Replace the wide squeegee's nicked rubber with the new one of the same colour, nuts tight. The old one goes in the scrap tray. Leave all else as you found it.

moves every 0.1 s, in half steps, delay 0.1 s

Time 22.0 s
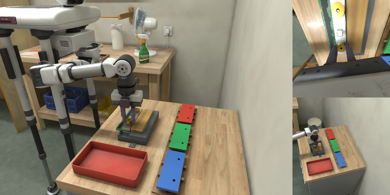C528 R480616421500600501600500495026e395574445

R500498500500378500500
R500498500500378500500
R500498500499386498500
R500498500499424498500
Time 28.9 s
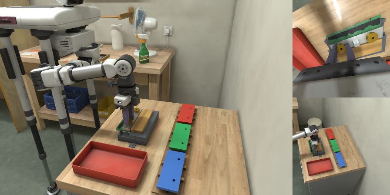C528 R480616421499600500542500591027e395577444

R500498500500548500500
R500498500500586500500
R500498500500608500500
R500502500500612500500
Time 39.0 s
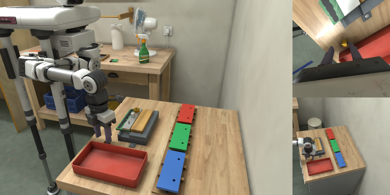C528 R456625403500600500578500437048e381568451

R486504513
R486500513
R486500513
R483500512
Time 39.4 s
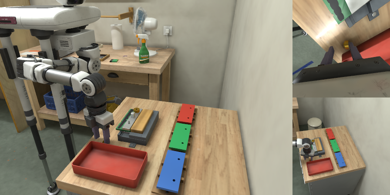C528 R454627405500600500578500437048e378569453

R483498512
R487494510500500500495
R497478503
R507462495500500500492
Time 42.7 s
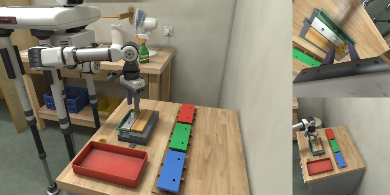C528 R484609440500600500444500583040e395559449

R510500513500530500500
R502500505500512500500
R500500500
hold
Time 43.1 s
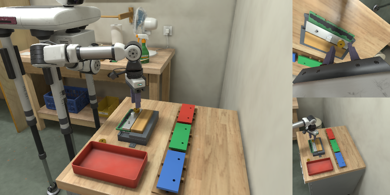C528 R486609442500600500461500592040e397556450

hold
hold
R500516500500506500500
R502534499500512500497
R503542501502516499500
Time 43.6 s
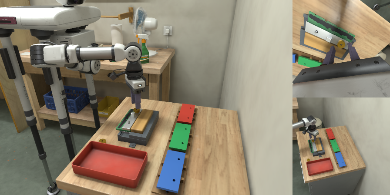C528 R486611442500600500463500593040e397556450

R503534501502514499500
R502520499500508500500
R500508500
hold
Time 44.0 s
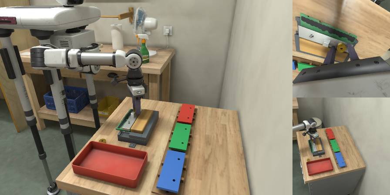C528 R487617442500600500470500596037e397558449

R500500500500500500480
hold
hold
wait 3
R500498500500452500500
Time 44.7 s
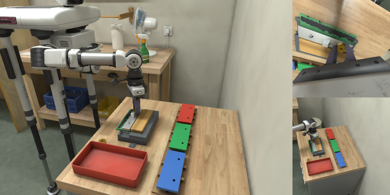C528 R487617442500600500470500596026e397558449

R500498500500402500500
R500498500500374500500
R502498499500374500500e502544484
R502498499499372498500
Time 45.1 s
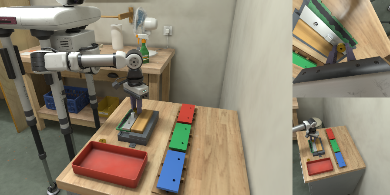C528 R487617442500600500426500568026e397563447

R500498500499372498500
R500498500499372498500
R502498499499374498500
R502498499499374498500
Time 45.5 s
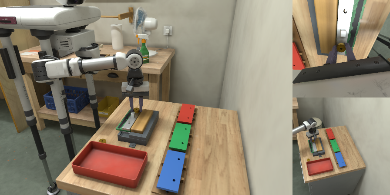C528 R487617442499600500401499486026e398570445

R502498499501372497500e497506499
R502498499501372497500
R502498499499372498500
R502498499499374498500e503496501
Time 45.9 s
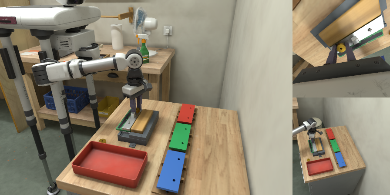C528 R487617442499600500447500415026e398573444

R502498499499374498500e497488503
R502498499499374498500
R502498499499372498500e500500500
R503498501499372498500e496494502
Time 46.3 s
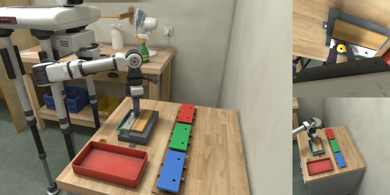C528 R487617442500600500531500405026e398574444

R503498501499372498500
R503498501499372498500e500502500
R502498499499372498500e499490503
R502498499499374498500
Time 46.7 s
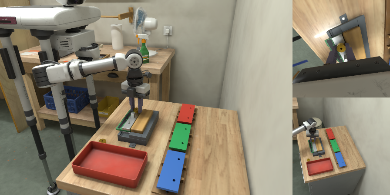C528 R487617442500600500593500464026e398574444

R502498499501374497500e499508498
R501498502501372497500e496496502
R501498502499372498500
R501498502499372498500
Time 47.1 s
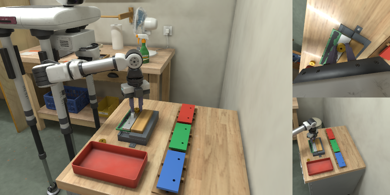C528 R487617442500600500587500549026e398573444

R502498499500382500500
R500498500500422500500
R500498500500466500500
hold
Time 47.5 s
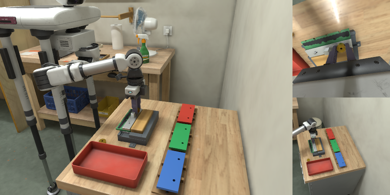C528 R487617442500600500530500595026e399577443

hold
R500498500500504500510
R500498500500512500508
R500498500500550500500
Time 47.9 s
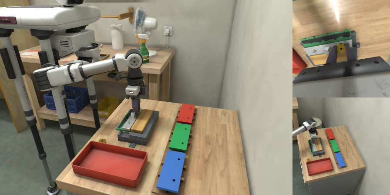C528 R487617442500600500527500596026e399577443

R500498500500592500500
R500498500500618500500
R500500500500622500500e495464509
R500500500503622501500
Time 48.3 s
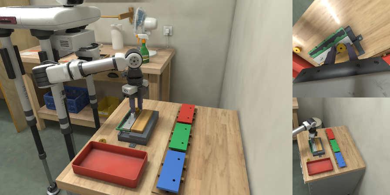C528 R487617442500600500572500570034e398574444

R500500500503622501500
R499500498500622500500
R499500498500622500500
R500500500500622500500
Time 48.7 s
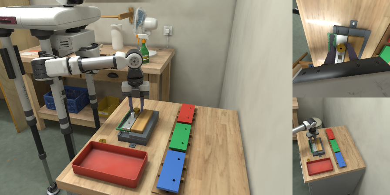C528 R487617442500600500600500493034e397567446

R500500500500622500500
R500500500501620502500e500488504
R501498502500620500500
R500500500500622500500e500500500
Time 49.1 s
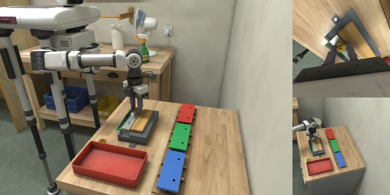C528 R487617442500600500561500421034e397561448

R500498500500622500500e499502498
R500500500502622499500e500500500
R500500500501622502500e502502499
R500500500501622502500e501496502
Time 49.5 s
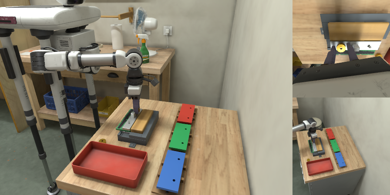C528 R487617442500600500482500402034e397561448

R500500500500622500500e502502499
R500500500500622500500e500500500
R500500500501622502500e500500500
R500500500501622502500e501506497
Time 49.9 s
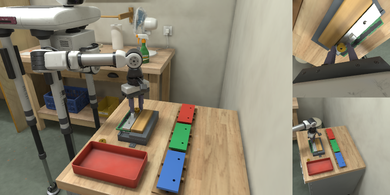C528 R487617442500600500414500449034e397561448

R500500500501622502500
R500500500500622500500e500500500
R500498500500622500500e498498501
R501500502500622500500
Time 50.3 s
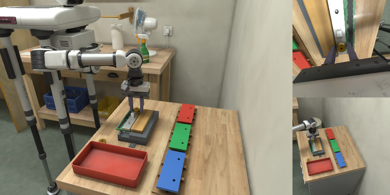C528 R487616442500600500405500530034e397560448

R500500500501614502487
R500500500501572502500
R500500500500520500500
R500500500500454500500
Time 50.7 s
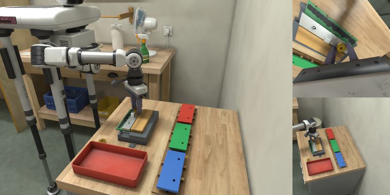C528 R487616442500600500448500586034e397556450

R500500500500406500500e498538486
R500498500499382498500
R500498500499376498500
R500498500499376498493
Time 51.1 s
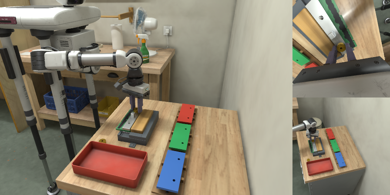C528 R487616442500600500413500550027e397562448

R502498499500376500504
R502498499499376498500
R502498499499376498500
R502498499499376498500
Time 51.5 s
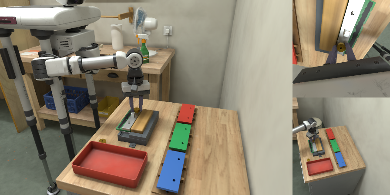C528 R487616442499600500406499467027e398568445

R502498499499376498500
R502498499501376497500e500502500
R502498499501376497500
R502498499499376498500e502504499
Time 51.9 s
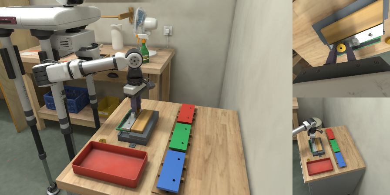C528 R486616442499600500463499407027e398573444

R503498501499376498500e496494502
R503498501499376498500
R503498501499376498500
R503498501499376498500e496496502
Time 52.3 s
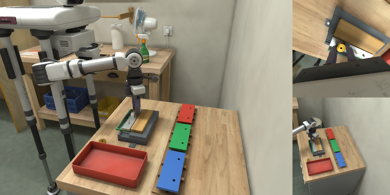C528 R487616442500600500546500411027e398572444

R503498501500376500500
R503498501499376498500e502502499
R502498499499376498500e496496502
R500498500502376499500e499490503
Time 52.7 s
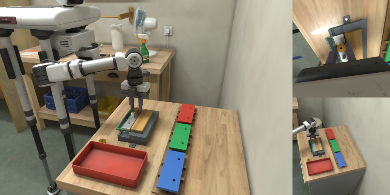C528 R487616442500600499597500476027e398574444

R500498500500376500500
R500498500499376498500e498498501
R500498500499376498500e496494502
R500498500499376498500
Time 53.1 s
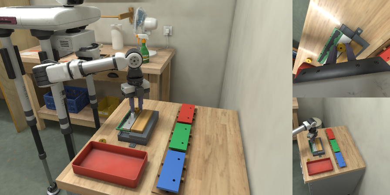C528 R487616442500600500581500558027e398573444

R500498500500384500500
R500498500500424500500
R500498500500468500500
hold
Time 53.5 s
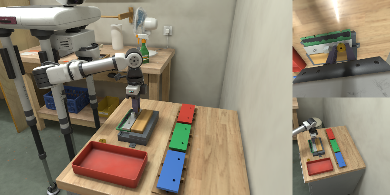C528 R487616442500600500521500598027e398576444

hold
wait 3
R502496499
hold
hold
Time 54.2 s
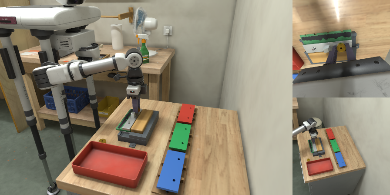C528 R487616442500600500518500598027e399576444

hold
R500498500499502498510
R500498500499512498507
R500498500500550500500
R500498500501592502500
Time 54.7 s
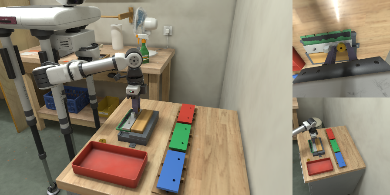C528 R487616442501600500524500597037e398576444

R500500500501616502500
R500500500500620500500
R500500500500622500500e494462511
R500500500500622500500
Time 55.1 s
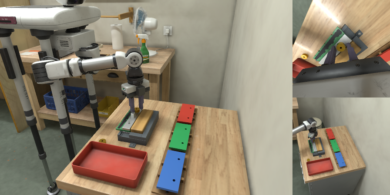C528 R487616442500600500585500552034e398570445

R500500500500622500500
R500502500500622500500
R500500500502622499500
R500500500502622499500e500488504
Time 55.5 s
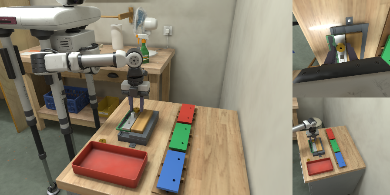C528 R487616442500600499595500470034e397563447

R500500500500622500500e501494502
R500500500501622502500e501504497
R500500500501622502500e502500499
R500500500500622500500
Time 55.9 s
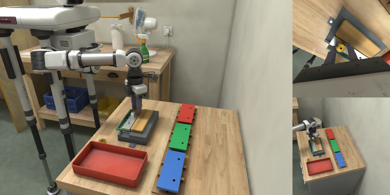C528 R487616442500600500541500409034e397561448

R500500500500620500500e500502500
R498500501500620500500
R500502500500622500500e500512496
R500500500501622502500e502502499
